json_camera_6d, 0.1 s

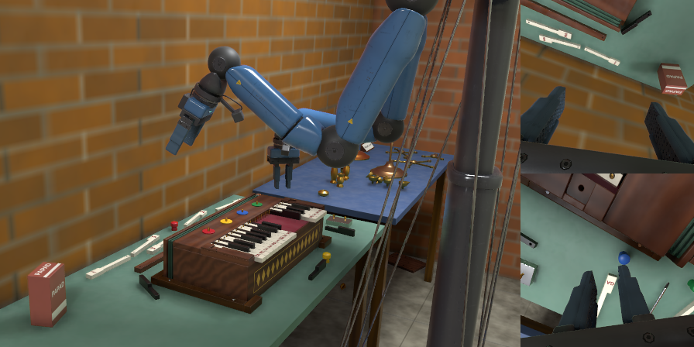R 71 35 1852, -2 97 25, -98 3 -21, 27. L -191 -73 1384, -49 80 34, -24 25 -94, 94. Base. Camera 677, 4 -96 -27
{"right": {"position": [0.071, 0.035, 1.852], "rotation": [0.208, 0.249, -0.946, -0.978, 0.032, -0.207], "gripper": 0.027}, "left": {"position": [-0.191, -0.073, 1.384], "rotation": [0.839, 0.539, -0.067, -0.237, 0.252, -0.938], "gripper": 0.094}, "base": [0.000, 0.000, 0.000]}

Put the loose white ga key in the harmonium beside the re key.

{"right": {"position": [0.077, 0.043, 1.904], "rotation": [0.069, 0.260, -0.963, -0.997, -0.004, -0.073], "gripper": 0.027}, "left": {"position": [-0.191, -0.073, 1.384], "rotation": [0.840, 0.539, -0.068, -0.237, 0.251, -0.939], "gripper": 0.094}, "base": [0.000, 0.000, 0.000]}
